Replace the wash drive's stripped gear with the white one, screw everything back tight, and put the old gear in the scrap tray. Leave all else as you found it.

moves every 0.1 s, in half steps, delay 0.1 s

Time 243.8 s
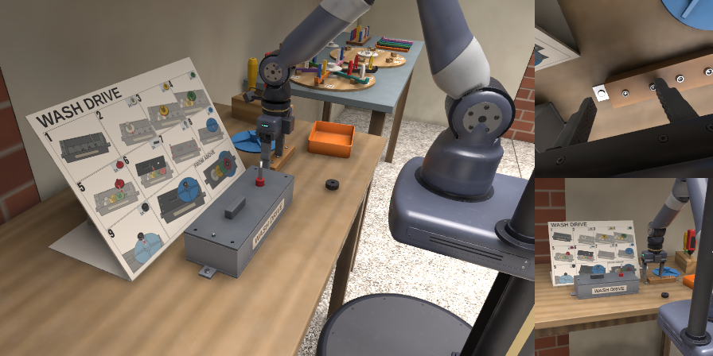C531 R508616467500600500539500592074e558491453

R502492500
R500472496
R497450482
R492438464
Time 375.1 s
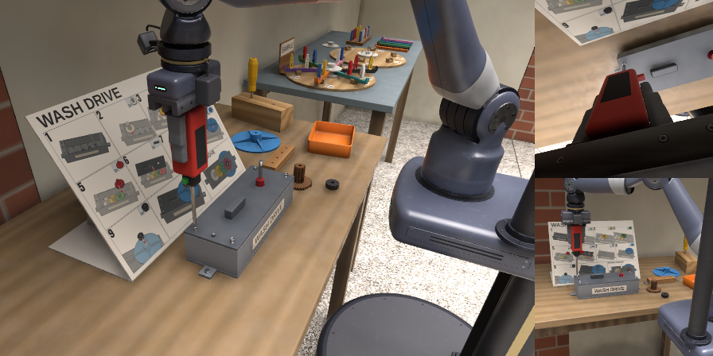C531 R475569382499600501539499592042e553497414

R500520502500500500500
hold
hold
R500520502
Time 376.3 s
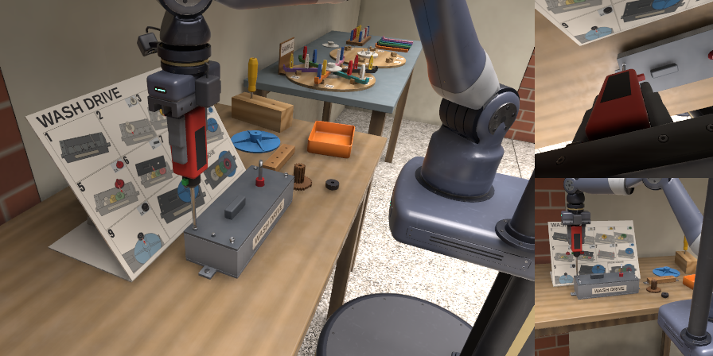C531 R475569382499600501539499592042e552497414

hold
hold
hold
hold
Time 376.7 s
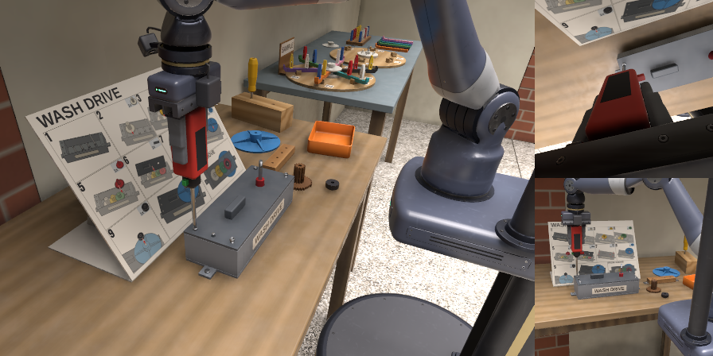C531 R475569382498600501539500592042e553497414

hold
R500520502
hold
hold
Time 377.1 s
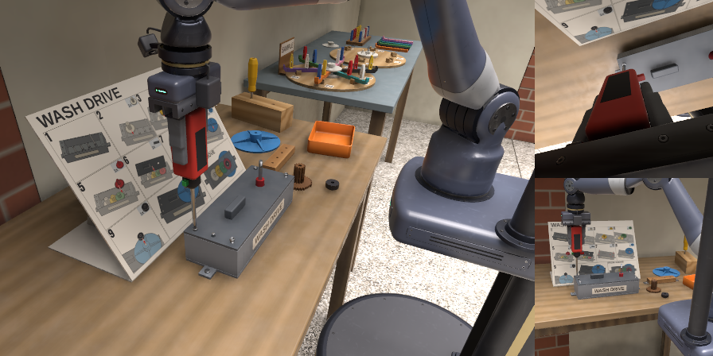C531 R475570382499600501539499592042e553497414

hold
hold
hold
hold
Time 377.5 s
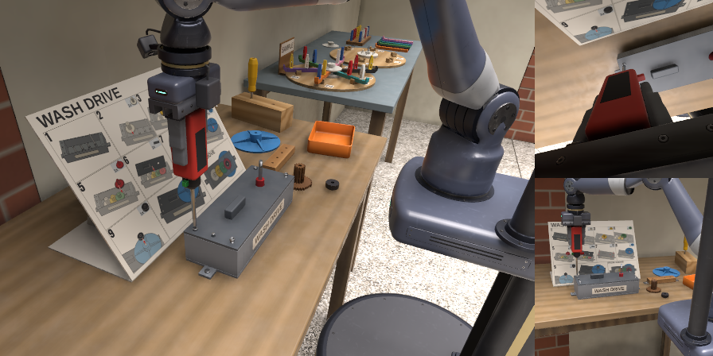C531 R475570382499600501538500592042e552497414

hold
hold
hold
hold
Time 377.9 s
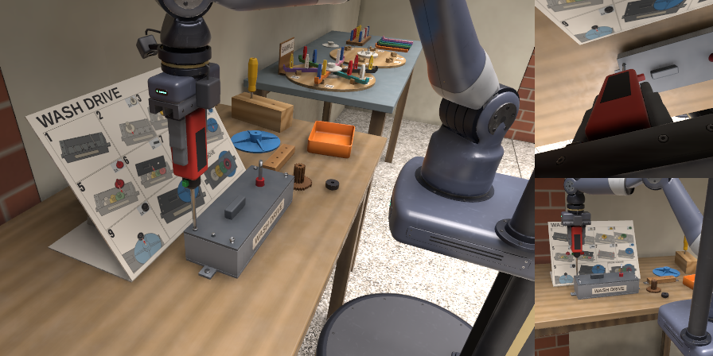C531 R475570382499600501538500593042e552497414

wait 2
R500510502500500500500
R500504502500498500500
R502498502500498500500
R502494502
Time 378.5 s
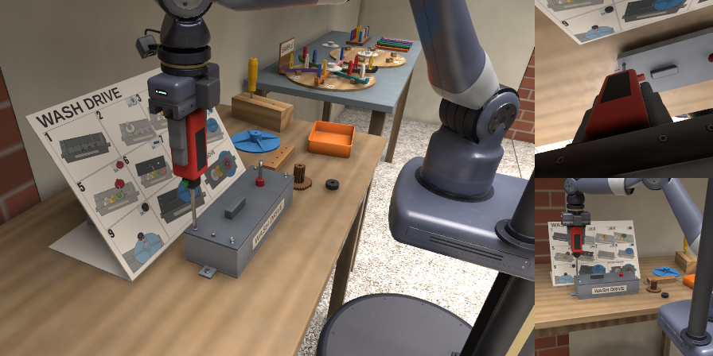C531 R475570382499600501537499593042e552497414

R502482502
R504470500
R514460497
R526470491
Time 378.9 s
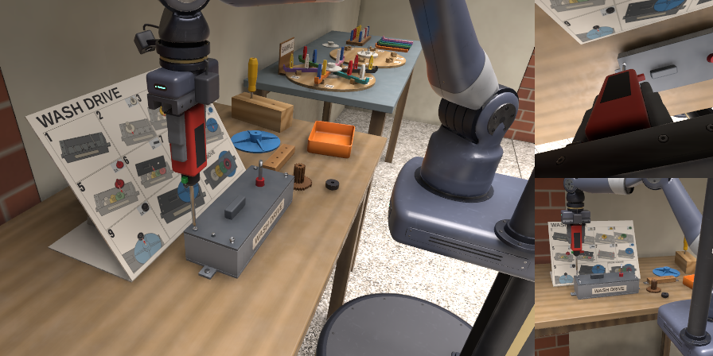C531 R475566382499600501536499593042e554496414

R541478486500502500500
R553486481500504500500
R555492479
R549496482500502500500
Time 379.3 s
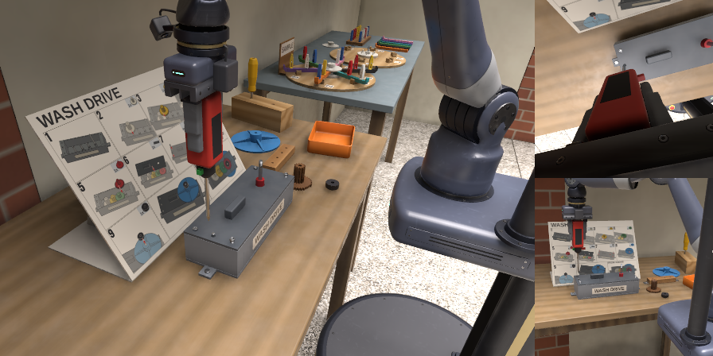C531 R484562378499600501538499592042e561490414

R539496488
R528496491498502500500
hold
R506498500
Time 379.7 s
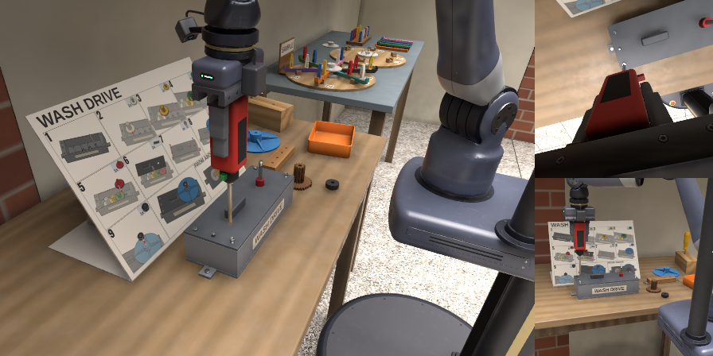C531 R492562375499600501539500592042e566488415

hold
hold
R500504502
R500514502
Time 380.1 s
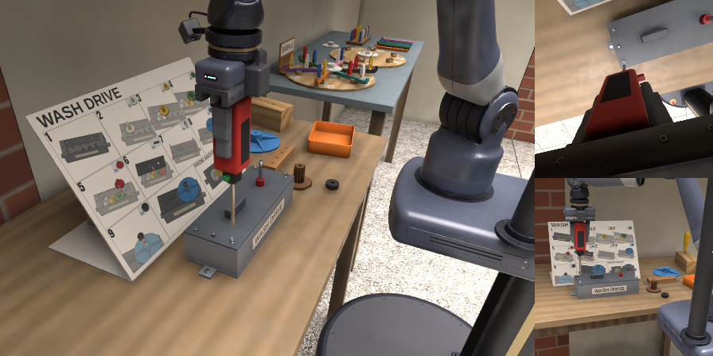C531 R492563375499600501539500592042e566488414

R500518502
R502516502
R502514502
R502512500
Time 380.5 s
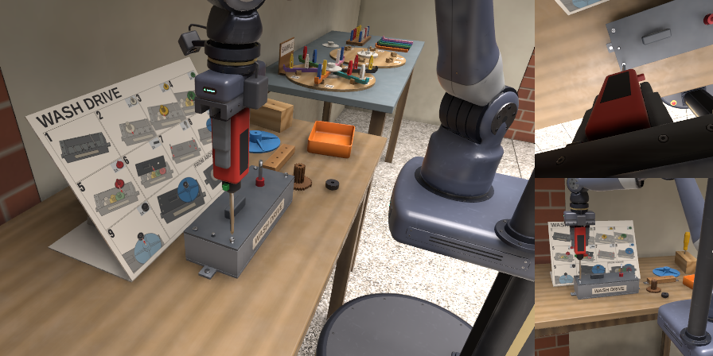C531 R491567375499600501539500592042e565489414

R502508500
R502508502
R502510502
R502516502
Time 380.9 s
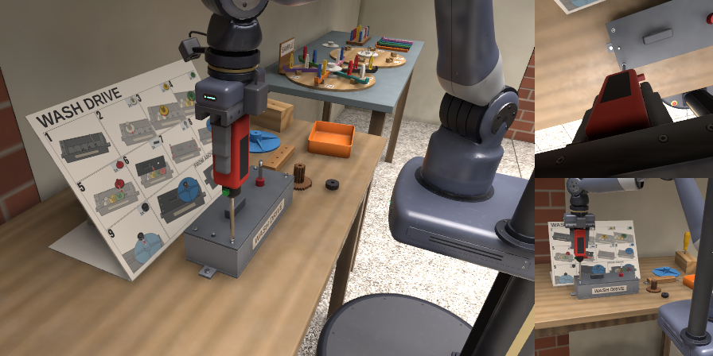C531 R491569375499600500539500592042e564489414

R500518502
R500518502
hold
hold
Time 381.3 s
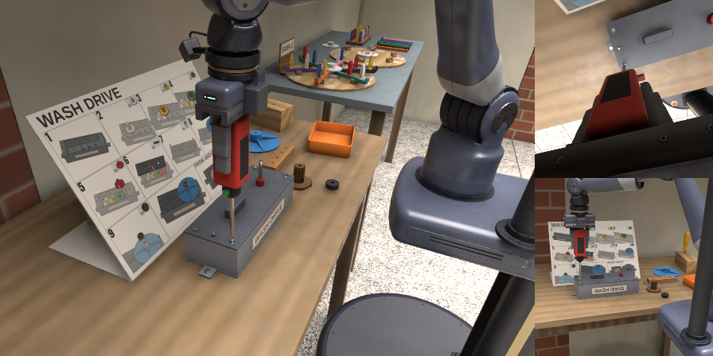C531 R491569375499600501539500592042e564489414

hold
R500518502
hold
R500518502
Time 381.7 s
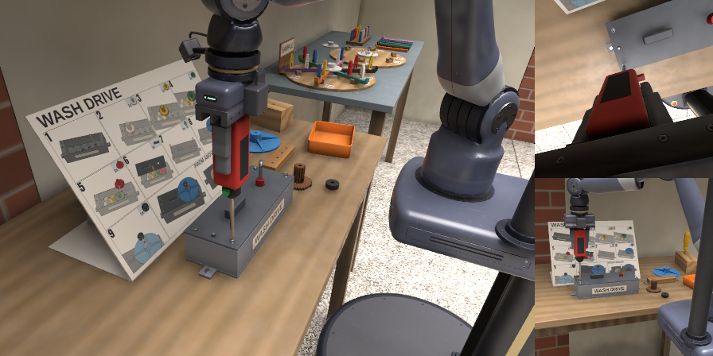C531 R491569375499600501539500592042e564489414

hold
R500518502
hold
R502518502
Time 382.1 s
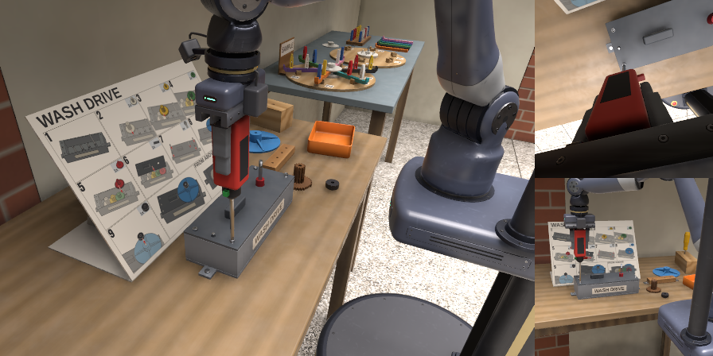C531 R491569375499600501539500592042e564489414

hold
R500518502
R500518502
hold
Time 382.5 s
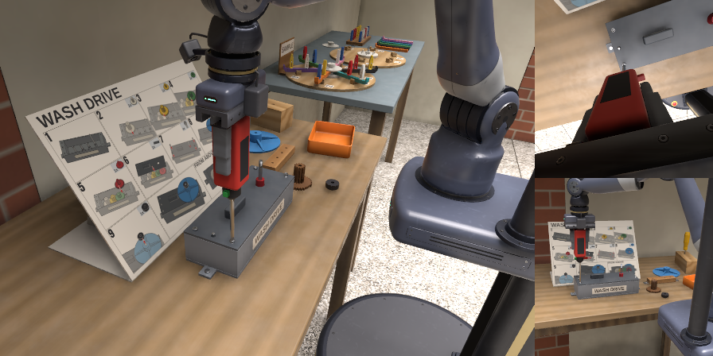C531 R491569375499600501539500592042e564489414

R500518502
R500518502
hold
hold
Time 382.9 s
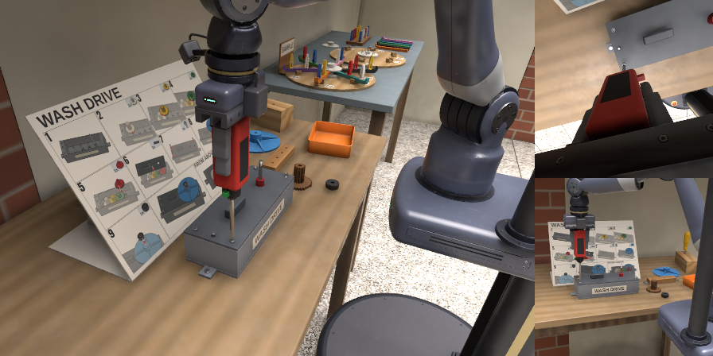C531 R491569375499600501539500592042e564489414

R502518502
hold
hold
hold
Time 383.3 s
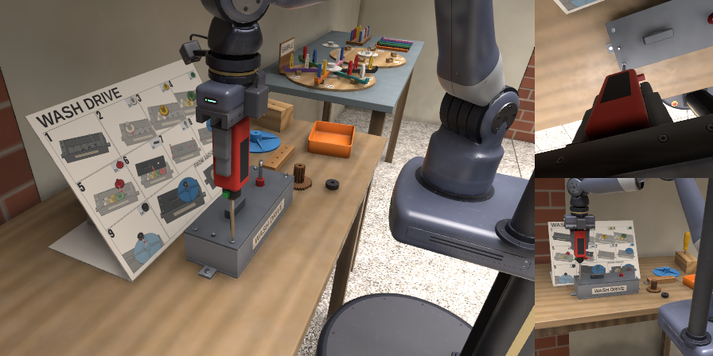C531 R492570375499600501539500592041e564489414

R500514502
hold
hold
hold
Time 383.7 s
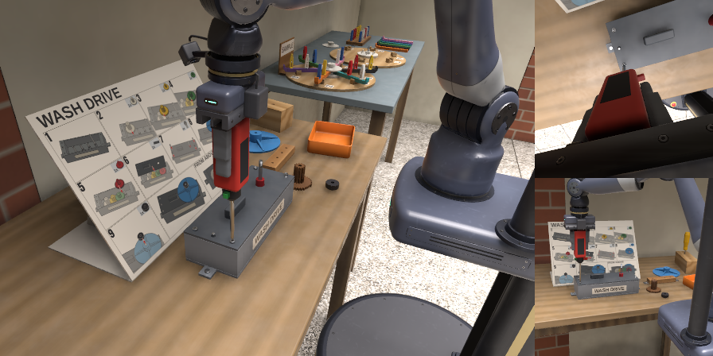C531 R491570375499600500537500593042e564489414

hold
hold
hold
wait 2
R500508502500500502500
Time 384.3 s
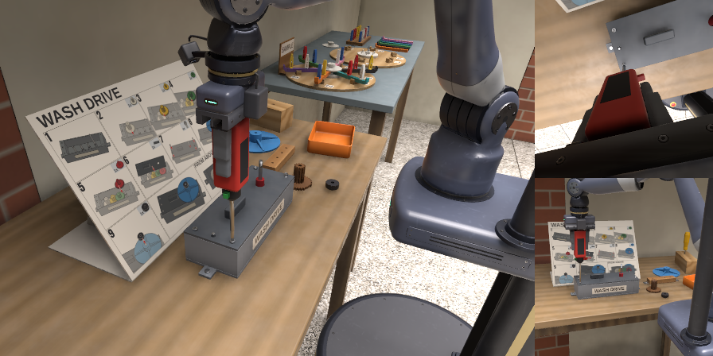C531 R491570375499600501538500593042e564489414

R502500502500498502500
R500496502500498502500
R500490502
R500476504
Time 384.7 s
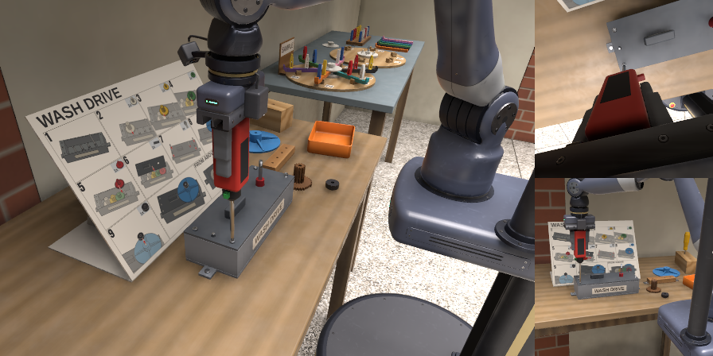C531 R491570375499600501536500593042e564489414

R502462506500500502500
R509456514
R515458529
R523468551
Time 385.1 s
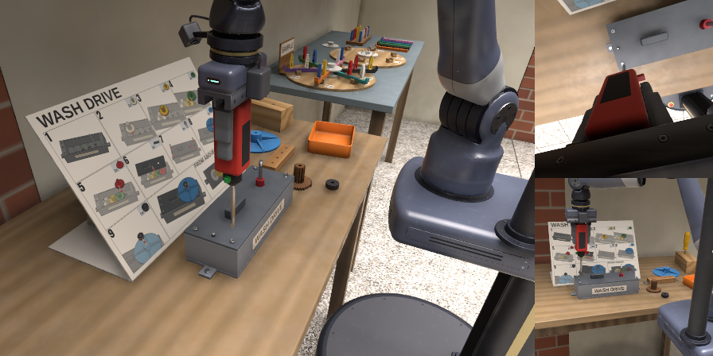C531 R493562378498600501536500593042e568486416

R533480568500502500500
R540492586
R547500603
R550504611500502500500
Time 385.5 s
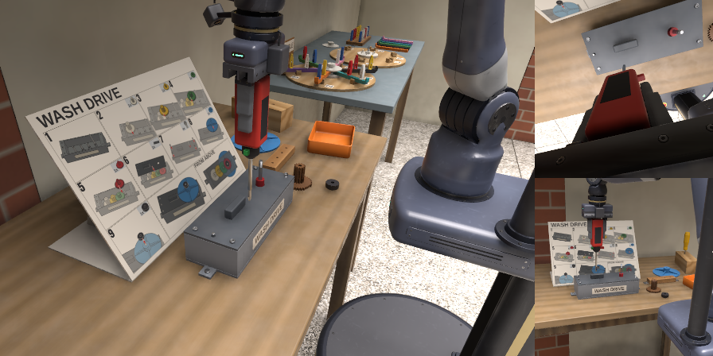C531 R501560397498600500537501593042e578480426

R550504611
R547504605502502498500
R543504596502502498500
R536502580
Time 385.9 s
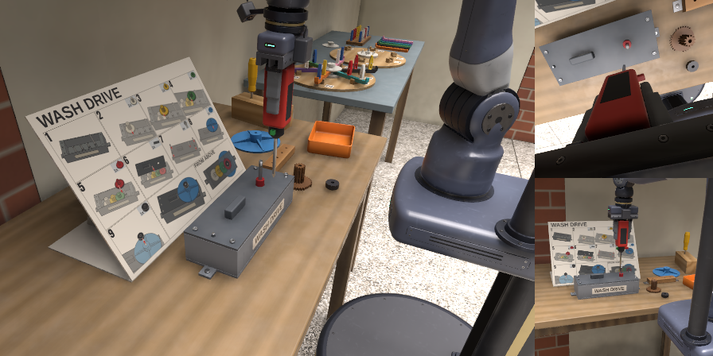C531 R510561419498600500539500592042e590476434

R531502566
R522500547
R514500533
R507498516
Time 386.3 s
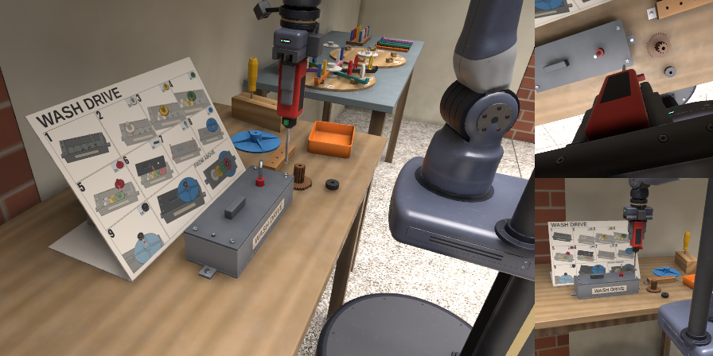C531 R515562430498600501539500592042e595475436

R502498506500502500500
hold
hold
R500508500
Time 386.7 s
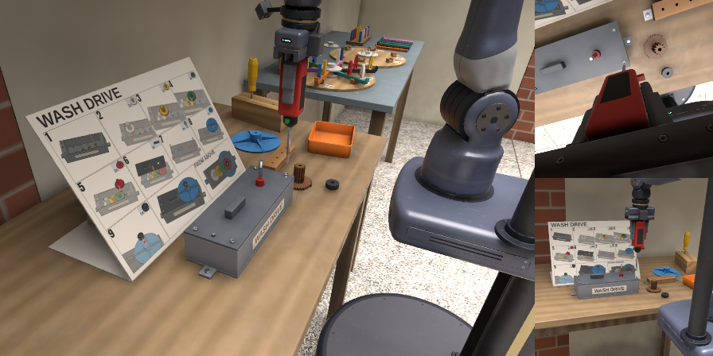C531 R515562431498600501540500592042e596475436

R500518500
R500520500
R502518500
R502514500
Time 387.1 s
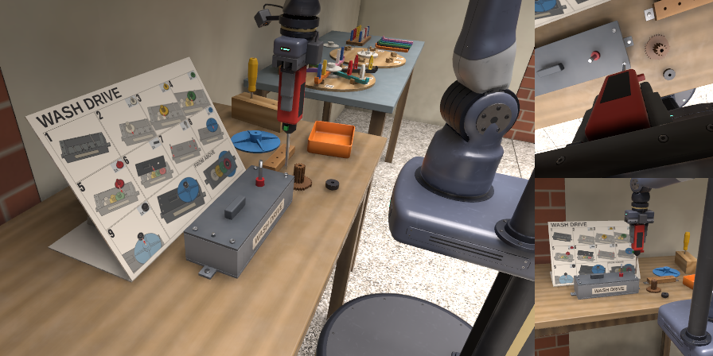C531 R515566431498600501539500592042e594475436

R502512500
R502510502
R502508502
R500512500
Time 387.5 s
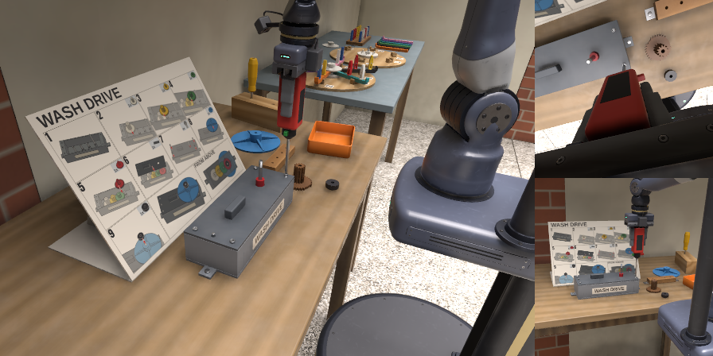C531 R515569431498600501539500592042e593475436

R500518500
hold
R502520502
hold
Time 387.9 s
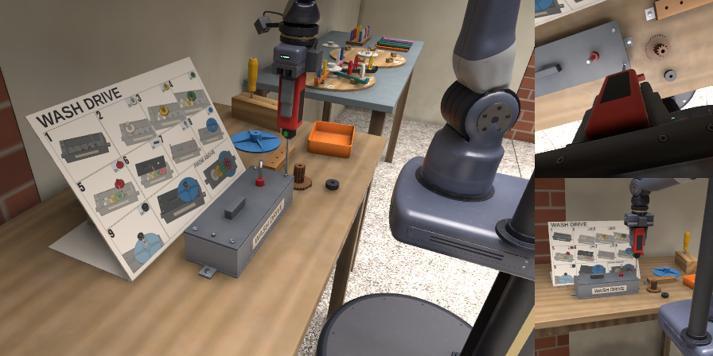C531 R515569431498600501539500592042e592475436

hold
hold
R500520500
hold
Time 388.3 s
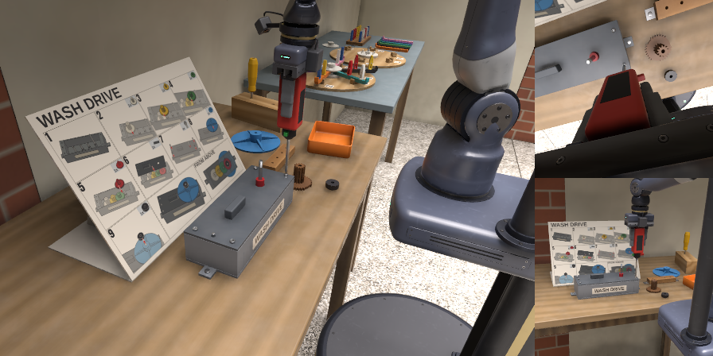C531 R515569431498600501539500592042e592475436

hold
R500520502
hold
hold
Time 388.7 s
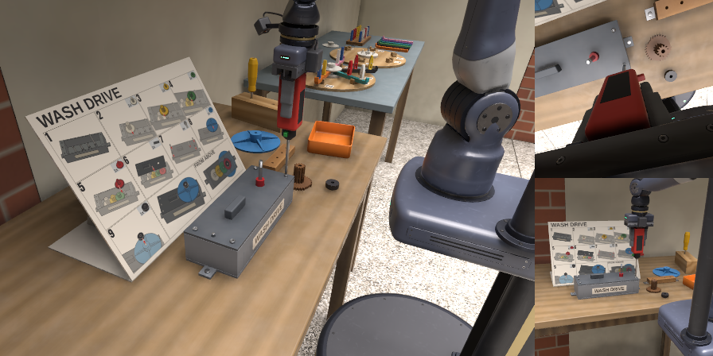C531 R515569431499600501539500592042e592475436

R502520500
hold
hold
R500520502
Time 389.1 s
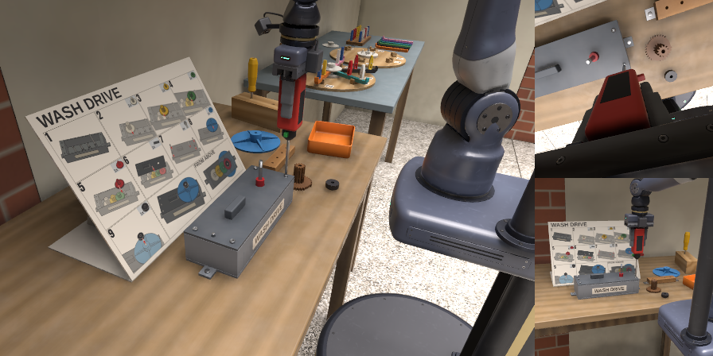C531 R515569431498600501539500592042e592475436

hold
hold
R500520500
hold
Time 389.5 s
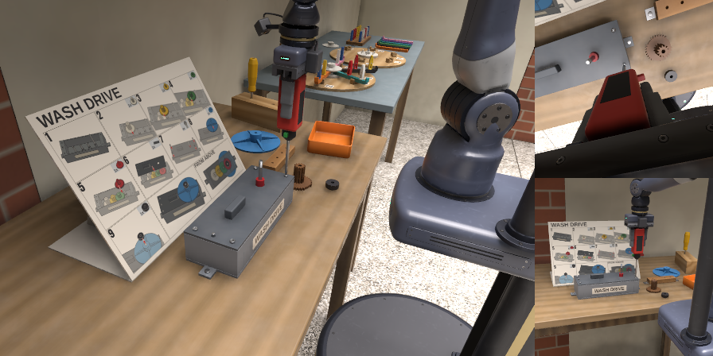C531 R515570431498600501539500592042e592475436

hold
hold
hold
hold
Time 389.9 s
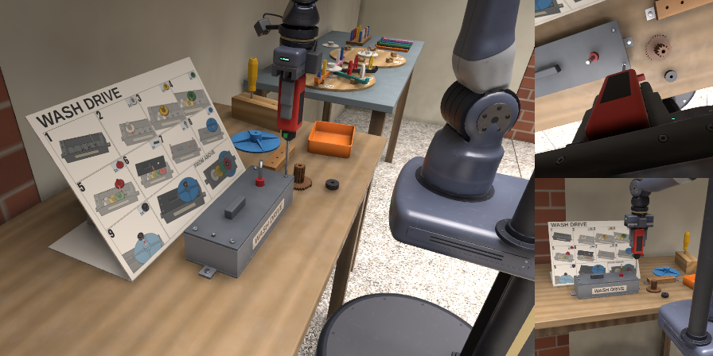C531 R515570431499600501539499592042e592475436

hold
hold
hold
hold
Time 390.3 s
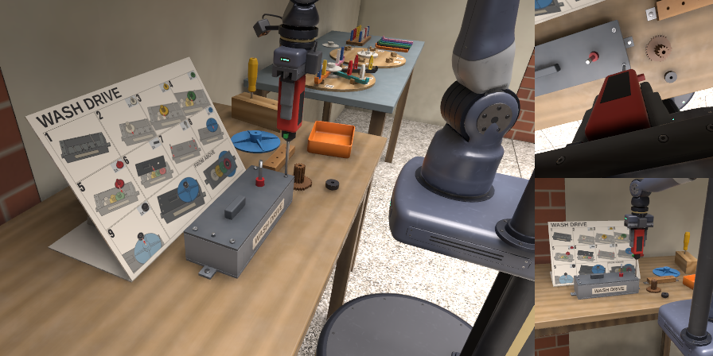C531 R515570431499600501537500593042e592475436

hold
hold
hold
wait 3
R502510502500500502500
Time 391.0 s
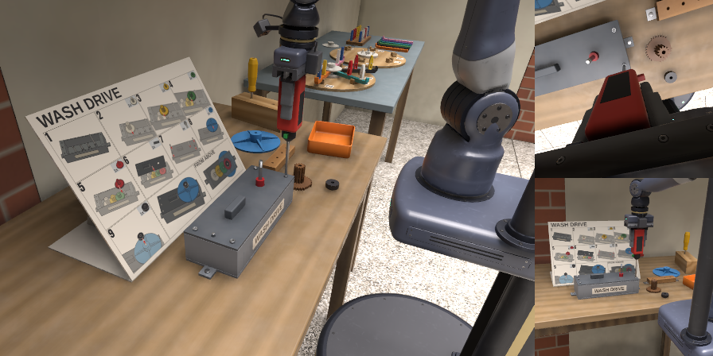C531 R515570431498600501538499593042e592475436

R502502502500496502500
R500498502
R500492502
R500474504500500500500
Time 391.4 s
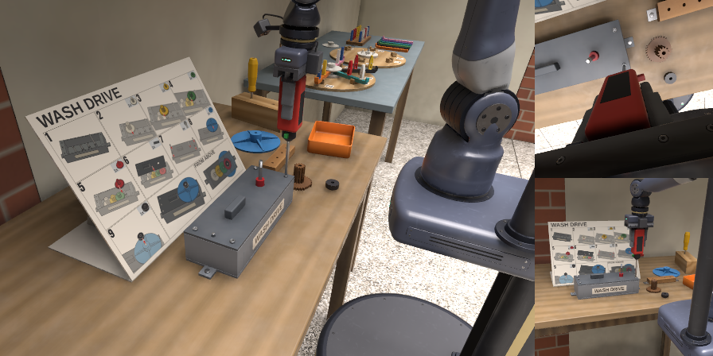C531 R515570431498600501536500593042e593475436

R500454508
R501452524
R500460542500502500500
R499474568500504500500
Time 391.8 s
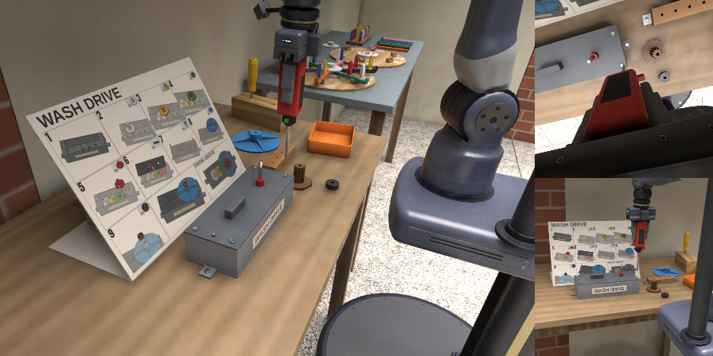C531 R515561436498600501537500593042e596475437

R495484590500506500500
R494494610500508500500
R494500622500508500500
R495502628500506500500
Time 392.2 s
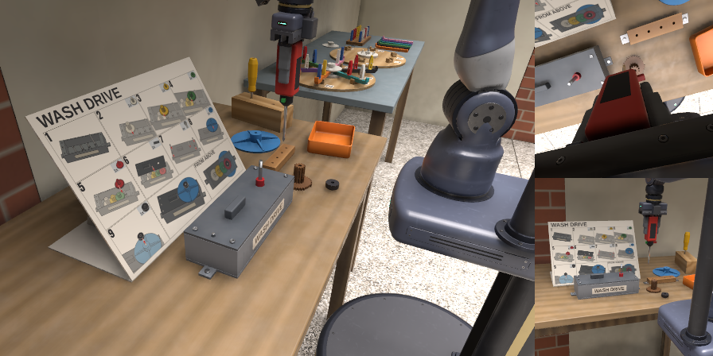C531 R513559458498600500541501591042e593475441

R493502630502506500500
R493502628502508500500
R493504628502508500500
R495504630502508500500
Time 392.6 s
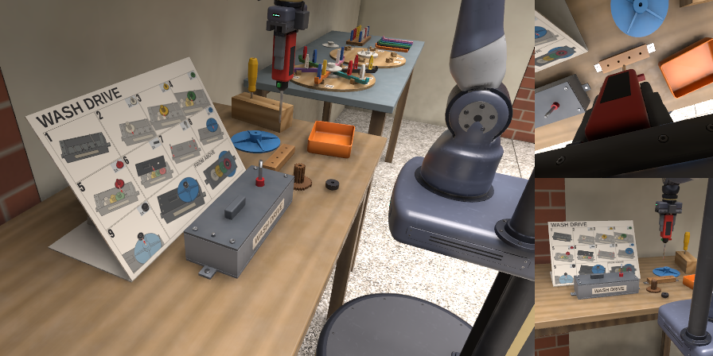C531 R512560487498600500546500589042e585478450

R493502628502508500500
R493500628500508500500
R493502628500506500500
R494502622502506502500
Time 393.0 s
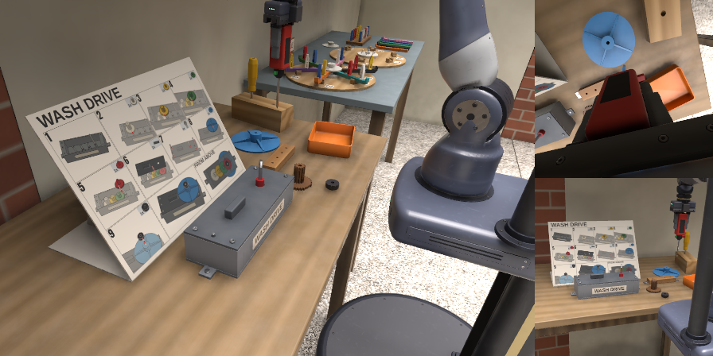C531 R510561515499600500551501586042e576484464

R494502610502506502500
R495500592502506500500
R496500574
R497500552502504500500
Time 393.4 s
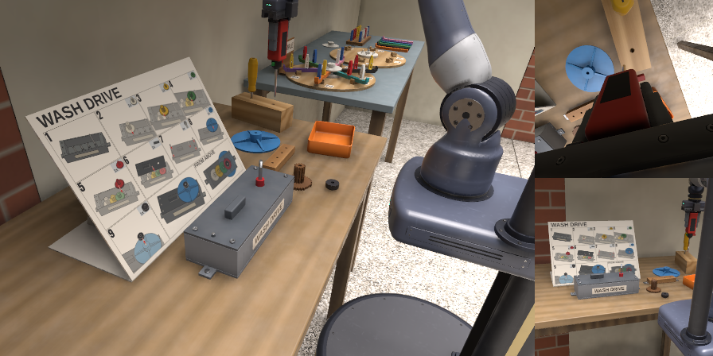C531 R509561536498600501554500584042e570492476

R500500534
R501498514
R502496504
hold
